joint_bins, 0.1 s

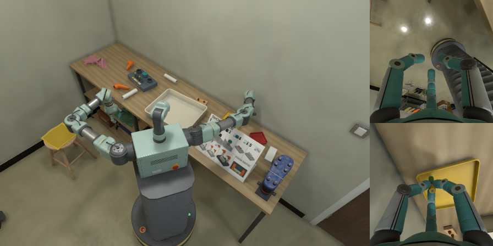R joints 63 82 -71 47 -117 98 36, 325 -762 66, 0 0 -100, 20 98 0, 8, tips 0 -10 146, 11 6 146, -11 7 146. L joints 89 42 -87 94 -120 108 -60, 522 210 145, -4 -11 -99, 22 -97 9, 33, tips 0 25 146, 21 -12 147, -21 -12 147. Torso joints 347. Base. Camera -710 156 1429, 61 -25 -75, -32 -95 5

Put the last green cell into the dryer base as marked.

137 129 129 131 121 144 117 0 128 128 128 128 128 128 128 128 128 127 127 134 126 136 128 128 60 128 128 128 128 128 128 128 128 128 128 128 128 128
